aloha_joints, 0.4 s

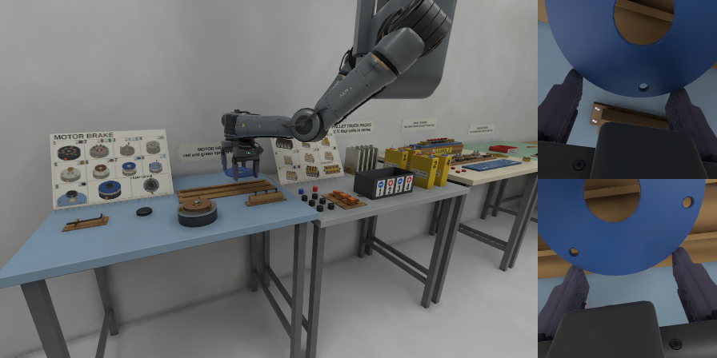R joints 32 -9 11 67 -42 -103 -85, 578 -166 938, -5 8 -100, 85 52 0, 80. L joints 40 -12 -26 53 -85 -79 55, 508 -53 930, 5 -8 -100, -85 -53 0, 79. Torso joints 551. Base. Camera 344 939 1238, 6 -95 -31, -100 -7 0
[0.699, -0.207, -0.449, 0.925, -1.487, -1.383, 0.961, 0.85, 0.554, -0.153, 0.199, 1.161, -0.731, -1.802, -1.487, 0.85, 0.551, 0.000, 0.000, 0.000]

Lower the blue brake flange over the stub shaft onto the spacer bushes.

[0.700, -0.205, -0.454, 0.944, -1.460, -1.363, 0.946, 0.82, 0.556, -0.170, 0.217, 1.154, -0.734, -1.810, -1.500, 0.82, 0.552, 0.001, -0.003, 0.010]
